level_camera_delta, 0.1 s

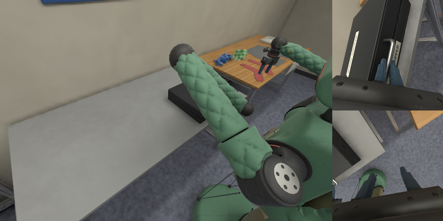R 757 531 1012, 0 100 0, 94 0 33, 61. L 453 694 802, -16 57 80, 40 78 -48, 10. Base. Camera 772, 3 69 72, 100 -4 0

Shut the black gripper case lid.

R500500500 L500504498500500501498 B500500500
